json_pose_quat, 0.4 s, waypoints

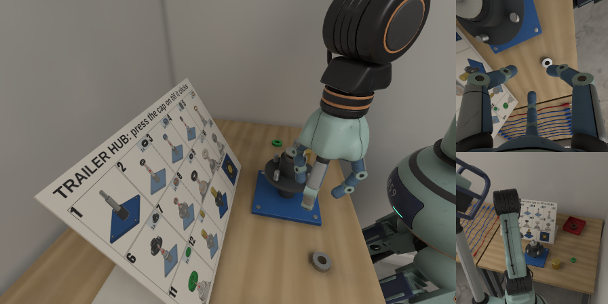R 317 181 151, 0 0 -100, -61 79 0, 57, tips 0 -36 147, 31 18 147, -32 18 147. Base. Camera 412 484 418, 17 -81 -56, -98 -21 1
{"arm": {"position": [0.317, 0.181, 0.151], "rotation": [0.003, -0.322, 0.947, 0.001], "gripper": 0.057, "thumb": [0.000, -0.036, 0.147], "index": [0.031, 0.018, 0.147], "middle": [-0.032, 0.018, 0.147]}, "base": [0.000, 0.000, 0.000]}

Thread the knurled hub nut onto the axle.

{"arm": {"position": [0.283, 0.220, 0.073], "rotation": [0.005, -0.389, 0.921, 0.001], "gripper": 0.028, "thumb": [0.000, -0.027, 0.145], "index": [0.021, 0.012, 0.144], "middle": [-0.021, 0.012, 0.144]}}
